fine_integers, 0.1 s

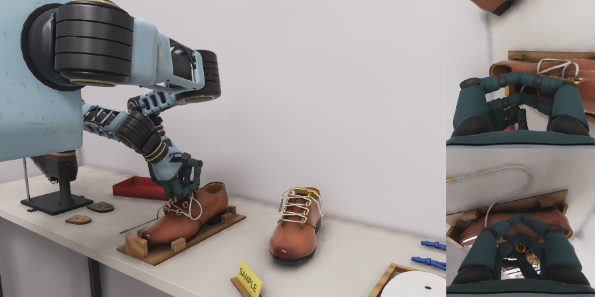R 467 41 113, 13 -30 -95, 98 -12 17, 0, tips 19 -5 132, 19 7 132, -19 6 131, -19 -6 131. L 460 -41 117, 64 -21 -74, -77 -4 -64, 0, tips 19 4 110, 19 -6 111, -19 -5 110, -19 6 110. Base. Camera -231 -683 396, 77 61 -18, 62 -79 -2
46705,4103,11252,21327,18501,-1383,0,1856,-541,13155,1857,679,13159,-1857,649,13142,-1857,-599,13137,46041,-4138,11739,-18425,19125,-8976,0,1857,373,11006,1857,-603,11094,-1857,-518,11042,-1857,566,11031,0,0,0

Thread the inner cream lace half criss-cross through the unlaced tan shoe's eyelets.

46698,4099,11266,21327,18505,-1384,0,1856,-101,12977,1857,58,12882,-1857,120,12939,-1857,-44,12859,45986,-3928,11737,-18430,19118,-8955,0,1858,-537,10261,1857,836,9928,-1857,786,9894,-1857,-740,9972,1,3,-4
